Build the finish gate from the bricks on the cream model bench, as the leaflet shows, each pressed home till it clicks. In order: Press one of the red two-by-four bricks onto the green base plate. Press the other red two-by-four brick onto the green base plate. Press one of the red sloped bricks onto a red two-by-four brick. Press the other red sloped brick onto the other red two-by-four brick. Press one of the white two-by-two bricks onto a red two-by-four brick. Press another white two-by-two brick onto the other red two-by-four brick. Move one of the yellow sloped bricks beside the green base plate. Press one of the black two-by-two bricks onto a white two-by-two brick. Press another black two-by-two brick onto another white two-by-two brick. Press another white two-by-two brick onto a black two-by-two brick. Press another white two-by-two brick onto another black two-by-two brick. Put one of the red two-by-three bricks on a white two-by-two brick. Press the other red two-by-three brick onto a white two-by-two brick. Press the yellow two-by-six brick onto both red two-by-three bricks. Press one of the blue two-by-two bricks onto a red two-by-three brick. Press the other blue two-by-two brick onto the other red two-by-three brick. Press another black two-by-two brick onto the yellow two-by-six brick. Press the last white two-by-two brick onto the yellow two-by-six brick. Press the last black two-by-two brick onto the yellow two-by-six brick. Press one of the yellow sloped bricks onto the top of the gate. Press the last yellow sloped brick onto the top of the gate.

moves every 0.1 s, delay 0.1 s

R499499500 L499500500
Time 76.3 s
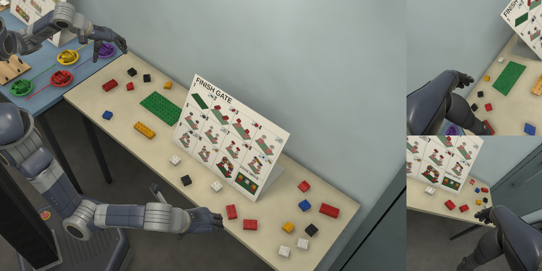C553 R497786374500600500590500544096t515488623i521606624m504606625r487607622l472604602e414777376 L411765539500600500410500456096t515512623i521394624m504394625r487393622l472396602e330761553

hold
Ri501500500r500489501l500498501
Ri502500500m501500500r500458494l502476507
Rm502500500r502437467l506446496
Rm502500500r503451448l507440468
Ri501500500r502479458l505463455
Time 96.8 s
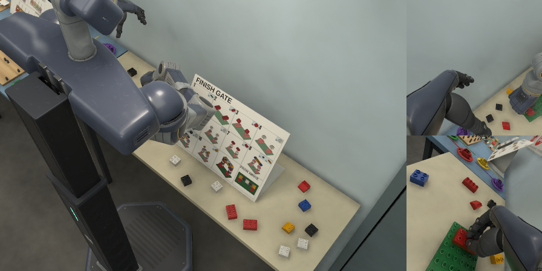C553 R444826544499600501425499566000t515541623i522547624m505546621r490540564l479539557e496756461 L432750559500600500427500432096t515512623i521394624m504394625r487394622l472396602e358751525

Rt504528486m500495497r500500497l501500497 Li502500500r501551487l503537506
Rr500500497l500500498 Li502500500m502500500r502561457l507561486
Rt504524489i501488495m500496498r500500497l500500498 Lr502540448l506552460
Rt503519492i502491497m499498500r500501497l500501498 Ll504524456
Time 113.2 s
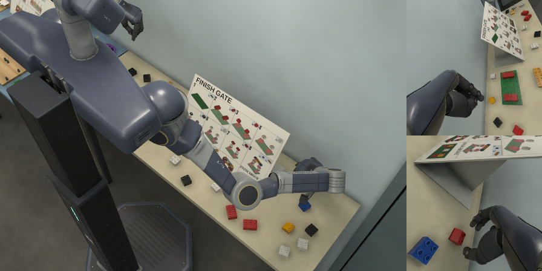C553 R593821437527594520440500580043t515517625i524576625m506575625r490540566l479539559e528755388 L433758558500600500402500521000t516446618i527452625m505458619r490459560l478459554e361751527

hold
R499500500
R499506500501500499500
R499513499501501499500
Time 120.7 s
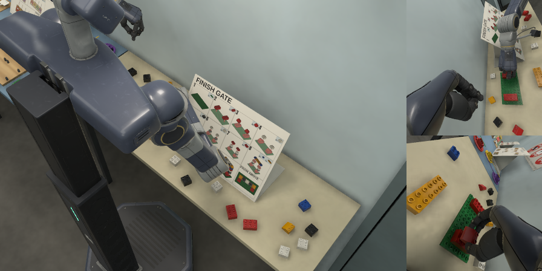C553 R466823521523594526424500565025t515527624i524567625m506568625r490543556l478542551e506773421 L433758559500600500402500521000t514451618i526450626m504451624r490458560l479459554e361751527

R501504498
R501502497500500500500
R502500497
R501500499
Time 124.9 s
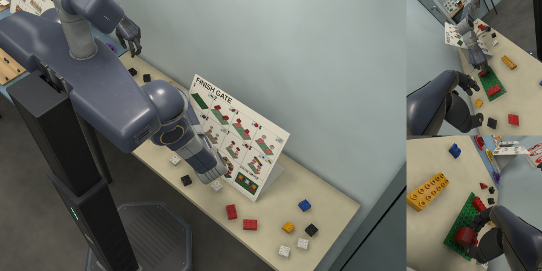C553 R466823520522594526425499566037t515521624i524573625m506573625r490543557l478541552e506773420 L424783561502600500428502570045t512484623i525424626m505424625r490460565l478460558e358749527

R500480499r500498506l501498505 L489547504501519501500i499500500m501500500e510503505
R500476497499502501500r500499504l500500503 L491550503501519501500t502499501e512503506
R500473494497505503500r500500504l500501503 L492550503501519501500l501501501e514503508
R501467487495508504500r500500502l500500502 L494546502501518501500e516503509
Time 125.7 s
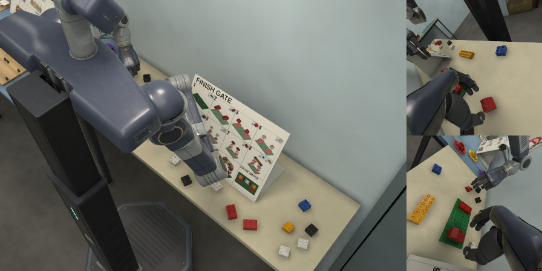C553 R470796508515598512440499580042t515518624i524575625m506575625r490541565l478540558e505774415 L418821564500600500470500595044t514483624i524424626m506424625r490460566l479461560e370751532

R525471465495510506500r500499501 Lt501499500
R529474464496509505500l500499501
R532477464497507504500
R534479466497506503500
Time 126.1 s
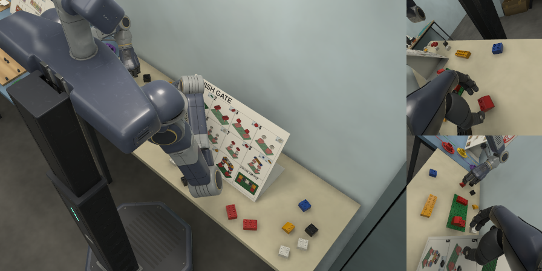C553 R482784493508599506451499587042t515518624i524575625m506575625r490540566l478539559e501775405 L418822564500600500471500596043t515482624i523424626m507424625r490460566l479461560e370752533

R536480468497505502500
R539481469498504502500
R541483470499503502500
R541483471499503502500e517490485
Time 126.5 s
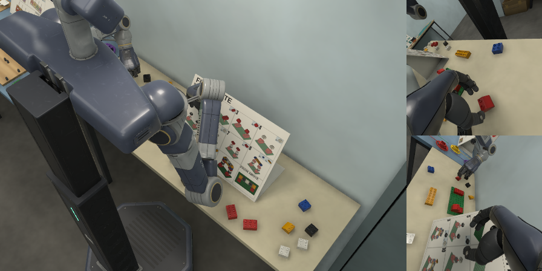C553 R499776480505600504457499590042t515518624i524575625m506575625r490540566l478539559e502774398 L418822565500600500471500596043t515482624i523424626m507424625r490460566l479461560e370752533

R542483472498503501500e521488485
R543484473499503501500e521487486
R543485474499504501500e520487486
R543485475499504501500e521484485
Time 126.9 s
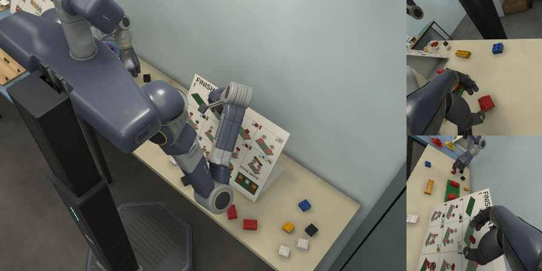C553 R518768468503600502462499593042t515518624i524575625m506575625r490540566l478539559e510769392 L418822564500600500471500596043t515482624i523424626m507424625r490460566l479461560e370752533

R543485475499503501500e524477478
R543486475499502501500e524474477
R543486476499503501500e522472476
R540487479500503501500e518475481
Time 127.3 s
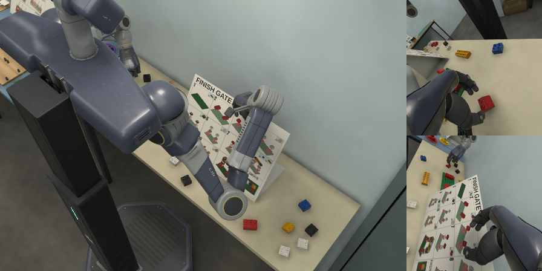C553 R537762458502600501466500594042t515518624i524575625m506575625r490540566l478539559e520758382 L418821564500600500471500596043t515482624i523424626m507424625r490460566l479461560e370751533

R535489482500502501500e514481489
R527492486500502501500
R519495490499502501500
R509497494
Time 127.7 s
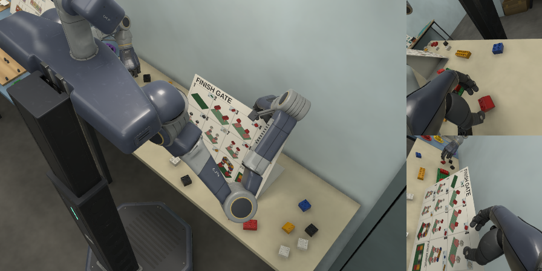C553 R549759452500600501469499595042t515518624i524575625m506575625r490540566l478539559e524753378 L418821564500600500471500596043t515482624i523424626m507424625r490460566l479461560e370752533

hold
hold
hold
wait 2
R498500500
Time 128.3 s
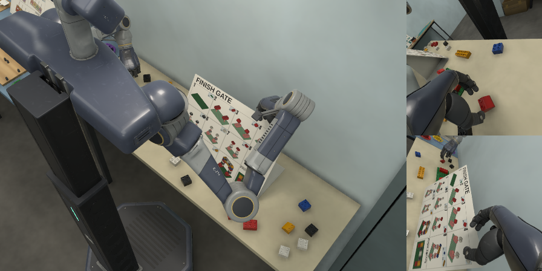C553 R551758451500600500470500595042t515518624i524575625m506575625r490540566l478539559e525752378 L418821564500600500471500596043t515482624i523424626m507424625r490460566l479461560e370752533

hold
hold
hold
L500506498500499500500
L501514497500498500500
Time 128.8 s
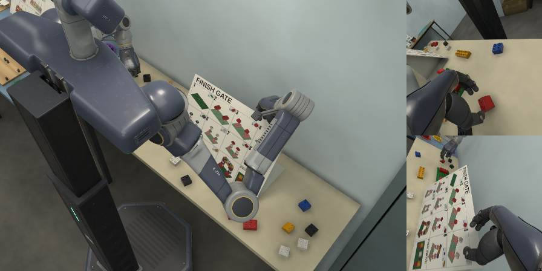C553 R550758452500600500470500595042t515518624i524575625m506575625r490540566l478539559e525752378 L418821564500600500471500596043t515482624i523424626m507424625r490460566l479461560e370752533

L500518498
L499519499t500496500i500505500m500504500
L499515499t500495500i500506500m500505500
L500510499i500506500m500505500
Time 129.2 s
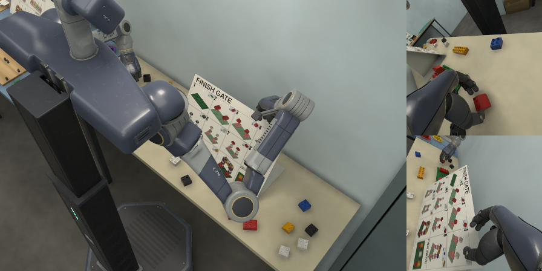C553 R550758452500600500470500595042t515518624i524575625m506575625r490540566l478539559e525752378 L418830564500600500469500595038t515480624i523427626m507426625r490460566l479461560e374754532

L500505499t500496500i500506500m500505500
Lt500496500i500506500m500505500
Lt500496500i500506500m500505500
Lt500499500i500502500m500501500
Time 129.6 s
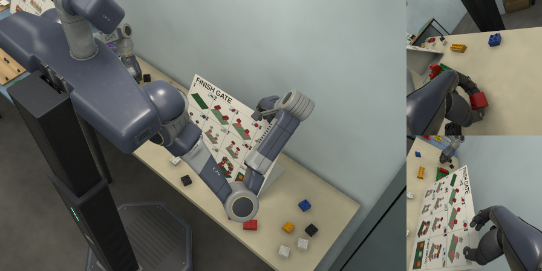C553 R550758451500600500470500595042t515518624i524575625m506575625r490540566l478539559e525752378 L418832564500600500469500595029t515477625i524433626m507431625r490460566l479461560e375754532

L499497500t501487497i499507498m499505498r500500499l500500499
L499493500t503475492i498512495m499510495r500500497l500500497
L499487499t504466488i498517494m499515494l501500497
L500482498500499500500t504468488r500500497
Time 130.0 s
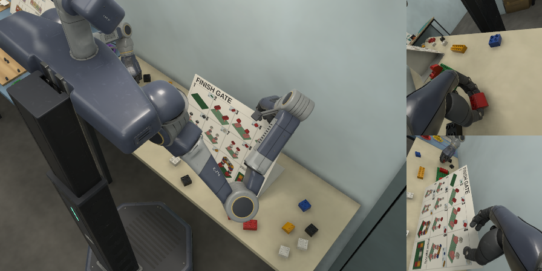C553 R550758452500600500470500595042t515518624i524575625m506575625r490540566l478539559e525752378 L418830564500600500469500595027t515475624i523434626m506433625r490460565l479461559e374754532

L506483495499494500500t503468488i498518494r500500497l501499497e493497499
L514485490498489499500
L521487483497486499500m500515494r500500497l500500498
L526488478497484499500r500500497l500500498
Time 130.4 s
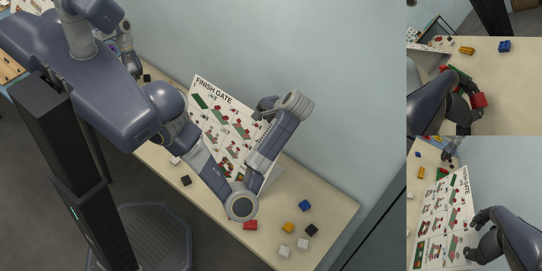C553 R550758451500600500470500595042t515518624i524575625m506575625r490540566l478539559e525752378 L422823562501600499461501592026t515474624i524434626m506433625r491460561l480460555e370754530

L527491473498483499500
L526494471500483500500
L526499471501484501500t504468488r499499498l500499498e497516476
L525504473502486501500e499514478
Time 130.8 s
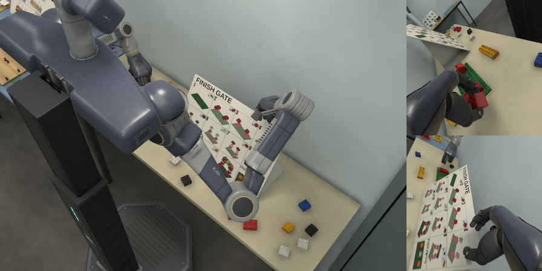C553 R550758452500600500470500595042t515518624i524575625m506575625r490540566l478539559e525752378 L433820551502600497439503579026t515474624i524434625m507433625r491460558l479460553e369761521

L520507479502488501500
L515506485502490501500r500498499l500499499
L508504492501494500500
hold
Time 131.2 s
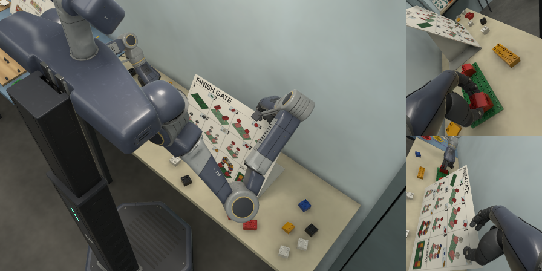C553 R551758451500600500470500595042t515518624i524575625m506575625r490540566l478539559e525752378 L444822541500600500425500566026t515474624i524434625m507433625r490458556l478459551e369767511

hold
hold
L498504501499497500500
L497507502499495500500
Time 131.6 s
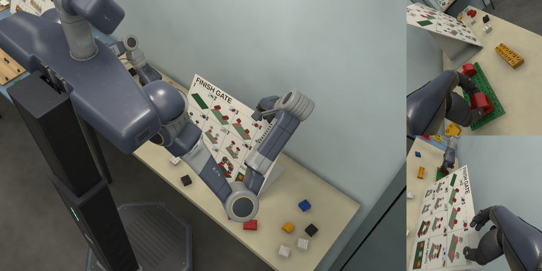C553 R550758451500600500470500595042t515518624i524575625m506575625r490540566l478539559e525752378 L444823541500600500424500565026t515474624i524434625m507433625r490457556l478459551e369767510

L497505502
L498501502
L498500500
L498500497
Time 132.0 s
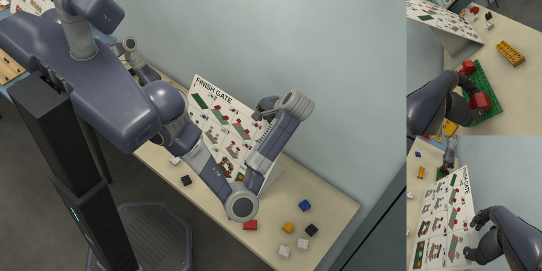C553 R550758451500600500470500595042t515518624i524575625m506575625r490540566l478539559e525752378 L443824542500600499421501562026t515474624i524434625m507433625r490457556l478459551e369768510

L500500498
L502500501
L499501501
L496501500t505468488
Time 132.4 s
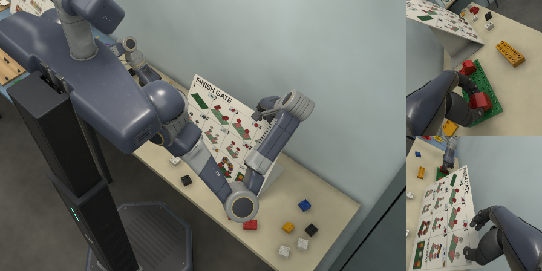C553 R550758451500600500470500595042t515518624i524575625m506575625r490540566l478539559e525752378 L443825542500600499421500562026t515474624i524434625m507433625r490457556l478459551e369768510

L497501499
L499502499
L500505499
L500509499
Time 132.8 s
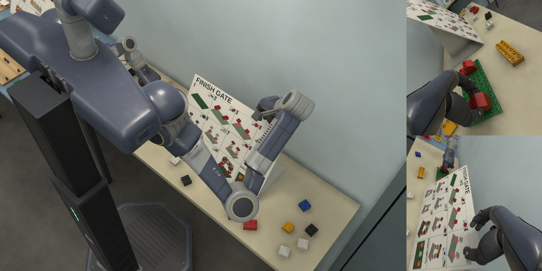C553 R550758451500600500470500595042t515518624i524575625m506575625r490540566l478539559e525752378 L443825542500600499421500562025t515474624i524434625m507433625r490457556l478459551e369768509

L500508499
hold
L500506499
hold
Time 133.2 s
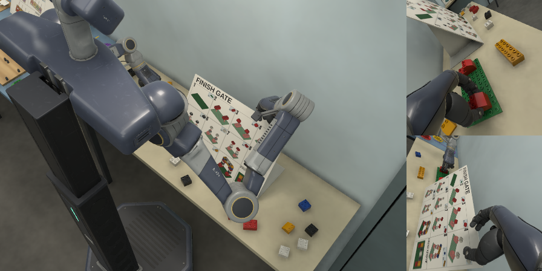C553 R550758451500600500470500595042t515518624i524575625m506575625r490540566l478539559e525752378 L443826542500600499421500562025t515475624i524435625m507434625r490457556l478459551e370768509

hold
L500509499
L500510499t504475492i498513496m499511496
L499506499t501491498i499504499m499504499
L499502499t500501500i500499500m500499500
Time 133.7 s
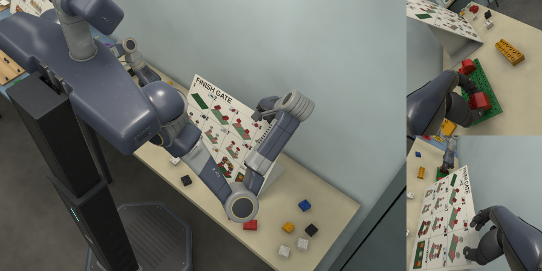C553 R550758451500600500470500595042t515518624i524575625m506575625r490540566l478539559e525752378 L443826542500600500421500562026t515475624i524435625m507434624r490457556l478459551e370768509

L499500500t500502500i500497500m500498500
L499498500t500502500i500496500m501496500
L499494499t500503500i500496500m500496500
L499490499t500506500i500493500m500493500r500500503l500500503
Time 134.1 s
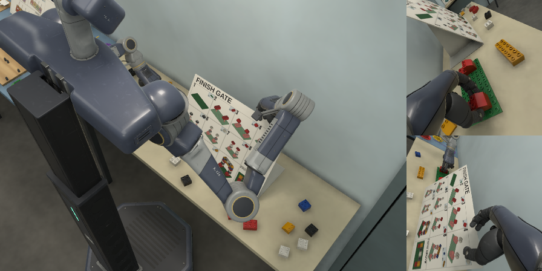C553 R551758452500600500470500595042t515518624i524575625m506575625r490540566l478539559e525752378 L443825542500600499421500562032t515478624i524431625m507430625r490457556l478459551e370768509

L499485499t500504500m499495500r500501504l500501503
L500481499501500499500r500502507l501502506
L506482499504500496500i499498500l500501504e495499496
L513486497508500492500r500499503l500500503e497503490
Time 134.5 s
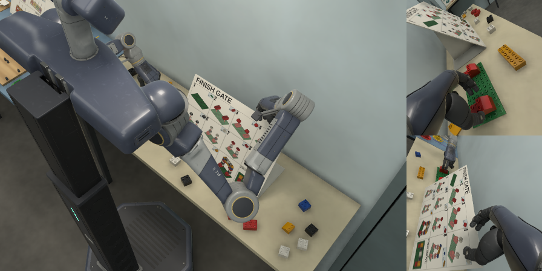C553 R551758451500600500470500595042t515518624i524575625m506575625r490540566l478539559e525752378 L444818542503600502421501562043t515482624i524425625m506425625r490459563l479460556e368768509

L524490495511500490500r500500502l500500502
L533493494511500490500r500500502
L540498494509500492500
L543502494507500495500r500501501l500500501
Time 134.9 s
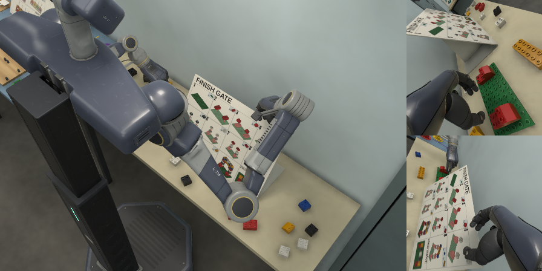C553 R550758451500600500470500595042t515518624i524575625m506575625r490540566l478539559e525752378 L458815540516597518422502562043t515483624i523424625m506425625r490459565l478460558e372771505

L544506496505499497500
R499500500 L543509497504499497500
L538509497504500498500l501501501
L532508498503500498500
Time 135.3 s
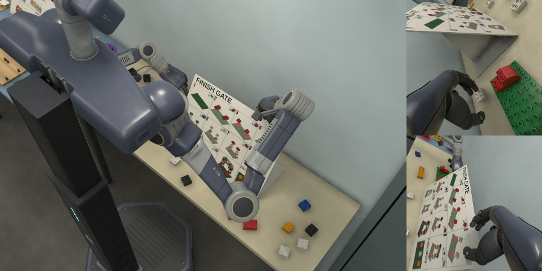C553 R551758452500600500470500595042t515518624i524575625m506575625r490540566l478539559e525752378 L478818539519595524421500562043t515483624i523424625m506425625r490460566l478461559e381771511

L525507499503499498500
L518506499
L509503500
L502500500501500499500
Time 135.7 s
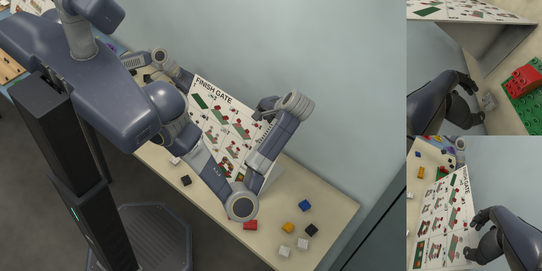C553 R551758451500600500470500595042t515518624i524575625m506575625r490540566l478539559e525752378 L486821539520594526421500561043t515483624i523424625m506425625r490460566l479461560e386771515

hold
hold
L498507499
L497515498500501499500
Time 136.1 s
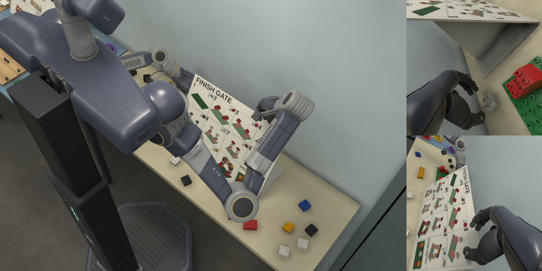C553 R551758451500600500470500595042t515518624i524575625m506575625r490540566l478539559e525752378 L486822539521594527421500561043t515483624i523424625m506425625r490460566l479461560e386771514

L498518499
L498519500500501500500t500496500i500504500m500503500e502499502
L499515499t500495500i500505500m500504500
L499510500i500505500m500504501
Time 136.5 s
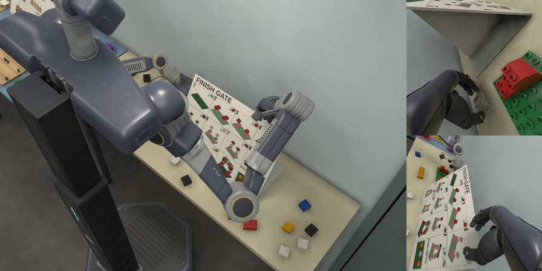C553 R551758451500600500470500595042t515518624i524575625m506575625r490540566l478539559e525752378 L486830539521594527422500562037t515480624i523427625m506427625r490460566l479461560e387771513

L499505499t500496500i500505500m500504501
L499502499t500496500i500505500m500504500
Lt500496500i500505500m500506500
L499499500t500501500i501500500m500505500
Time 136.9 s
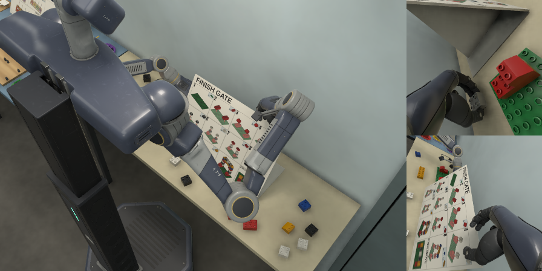C553 R551758451500600500470500595042t515518624i524575625m506575625r490540566l478539559e525752378 L486831539522594527422500562029t515476624i523432626m506432626r490460566l479461560e387772513

L499497500t501495499i500503499m500502499
L499493500t502482496i499508498m500506497r500499498l500499498
L498487500t503470490i498513496m499511495r500500497l501500497
L497482500t502471490i498514496m499513495r500500497l501500497
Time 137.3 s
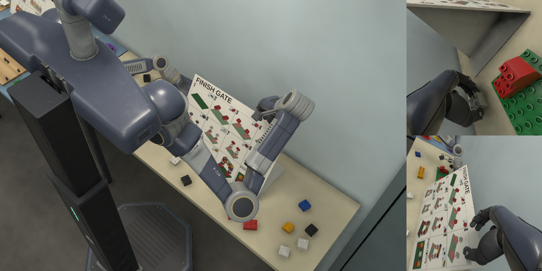C553 R551758451500600500470500595042t515518624i524575625m506575625r490540566l478539559e525752378 L486828539522594527422500562026t515474624i524433625m506433625r490460564l479461558e387771513

L493478502497500500500t501479494i499511497m499510496r500500497l501500497
L487476504494500500500m500510496r500500497
L474478508494500500500t502478493i498512497m500511496r500500497l500500498
L460484512496500501500t502474491i498514496m500512495r500500497l500500498
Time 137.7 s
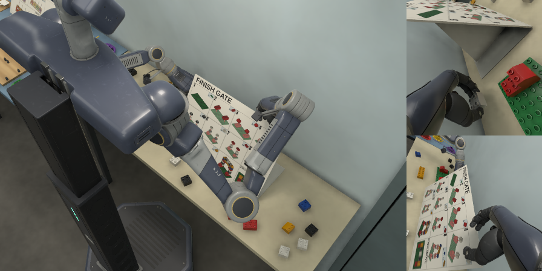C553 R551758451499600500470500595042t515518624i524575625m506575625r490540566l478539559e525752378 L480818541522595521422504562026t515474624i524433625m506433625r491460561l479461555e382771513

L451494512499501500500t503471489i498515495m499514494l500500498e475501484
L448503511502502500500t503470489i498516495r500499497l500499498
L451508510504502500500
L457510508504503500500l500499499
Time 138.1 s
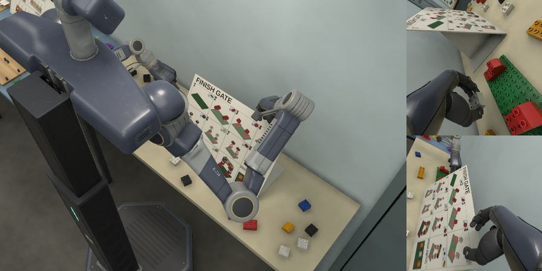C553 R550758451500600500470500595042t515518624i524575625m506575625r490540566l478539559e525752378 L458818546522595523423503564026t515474624i523433625m506433625r491459557l479460552e372772503

L466510506503503501500r499499499l500499499
L475508504502502501500
L486505502t502473491i499514496m500513495r499499499l500499499
L495501500501500500500t501479494i499511497m500510497r500499499
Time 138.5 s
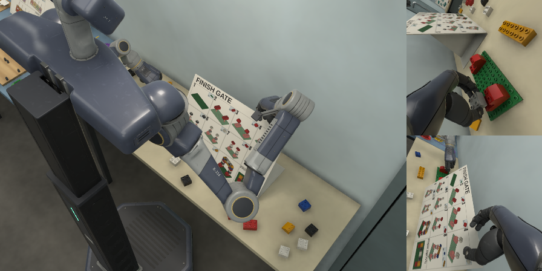C553 R551758451500600500470500595042t515518624i524575625m506575625r490540566l478539559e525752378 L447822548523594525425501566026t515474624i523433625m506433625r490458556l478459551e369772498

L499500500r500498499
Lm500510496
L499500499
L497502498500499500500
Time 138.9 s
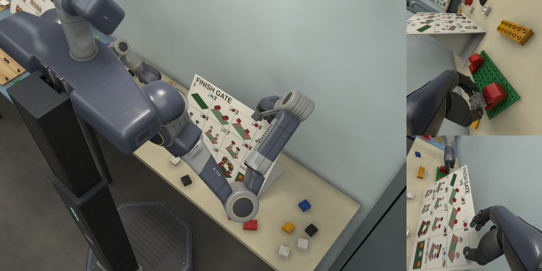C553 R551758451500600500470500595042t515518624i524575625m506575625r490540566l478539559e525752378 L447822548523594526425500566026t514474624i524433625m507433625r490457556l478458551e369772497

L496504497
L496504497500499500500
L497504497
L500502497
